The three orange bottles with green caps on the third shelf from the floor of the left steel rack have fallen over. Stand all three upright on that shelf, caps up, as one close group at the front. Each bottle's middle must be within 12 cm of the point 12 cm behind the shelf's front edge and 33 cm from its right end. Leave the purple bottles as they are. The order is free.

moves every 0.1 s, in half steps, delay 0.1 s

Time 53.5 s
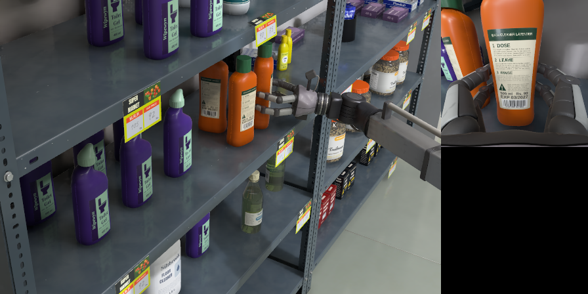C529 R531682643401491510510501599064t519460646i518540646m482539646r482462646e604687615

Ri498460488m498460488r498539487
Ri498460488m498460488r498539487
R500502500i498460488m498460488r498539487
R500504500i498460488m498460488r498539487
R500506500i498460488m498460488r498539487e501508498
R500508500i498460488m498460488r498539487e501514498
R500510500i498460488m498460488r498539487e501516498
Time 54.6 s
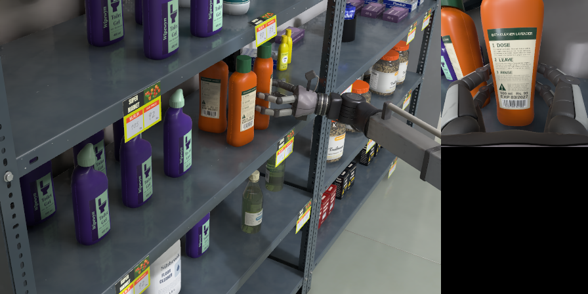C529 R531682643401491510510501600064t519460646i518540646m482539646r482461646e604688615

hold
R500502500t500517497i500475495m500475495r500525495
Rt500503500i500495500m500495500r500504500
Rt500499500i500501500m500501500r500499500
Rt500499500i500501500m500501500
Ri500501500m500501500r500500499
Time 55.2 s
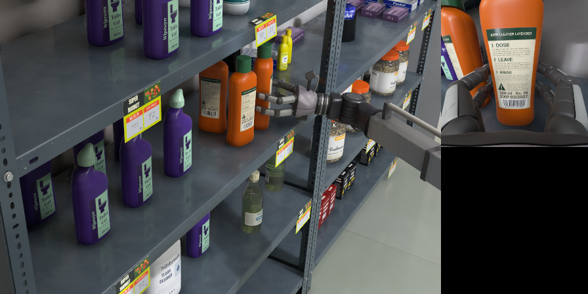C529 R531682643401491510510501600070t519457646i518542646m482541647r482458646e604688615

Rt500499500i500501500m500501500r500499500
Rt500494500i500507500m500507500r500494500
Rt500488500i500514500m500514500r500487501
Ri500511500
R500500500t500495500i500506500m500507500r500493500
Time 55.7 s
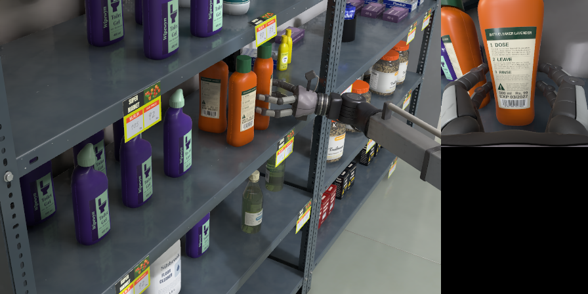C529 R531682643401491510510501599092t519446647i518554647m482553647r482447647e604688615

Ri500501500r500498500
hold
R507500499
R527502497
R550502493502500501500
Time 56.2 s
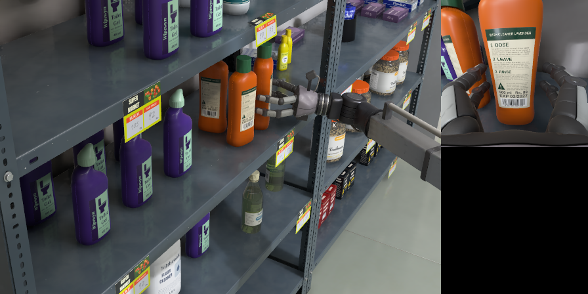C529 R532682643401491510510501600094t519445647i518555647m482555647r482445647e604688615

R575502494
R593500493
R603498492
R609500490
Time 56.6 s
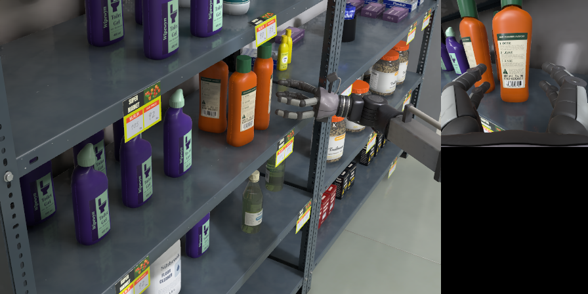C529 R548683641401491510510500599094t519445647i518555647m482555647r482445647e617688613

R611500491
R600500490
R583500492
R561500493498500499500
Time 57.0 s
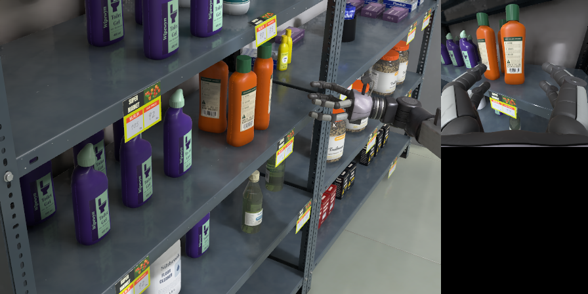C529 R572683639401491510510500599094t519445647i518555647m482555647r482445647e641688609

R530500496
hold
hold
R499500502
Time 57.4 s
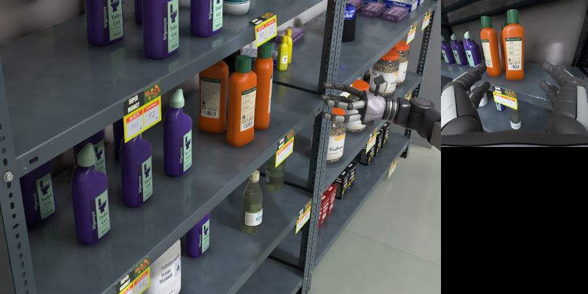C529 R575683638401491510510501599094t519445647i518555647m482555647r482445647e644688608

hold
hold
hold
hold
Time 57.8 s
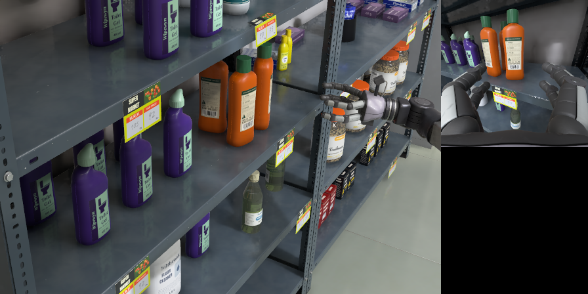C529 R575683638401491510510501599094t519445647i518555647m482555647r482445647e644688608

hold
hold
hold
hold
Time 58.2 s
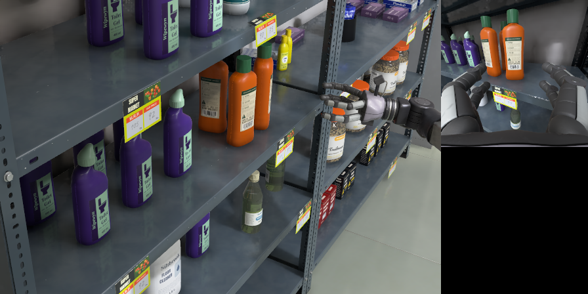C529 R575683638401491510510501599094t519445647i518555647m482555647r482445647e644688608

done
